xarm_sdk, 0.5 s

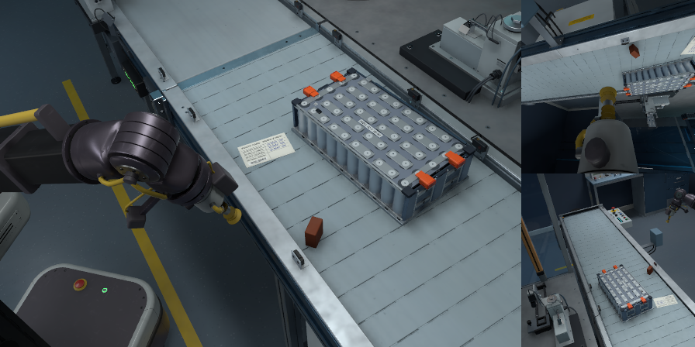R -14 -730 315, 22 -36 -91, 72 68 -9, 40. Camera -391 -936 879, 61 25 -75, 27 -96 -10
arm.set_servo_cartesian([-14.3, -730.5, 314.7, -174.1, 24.4, 135.8])
arm.set_gripper_position(850)

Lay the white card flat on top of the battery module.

arm.set_servo_cartesian([84.4, -707.5, 268.9, -156.3, 29.3, 159.0])
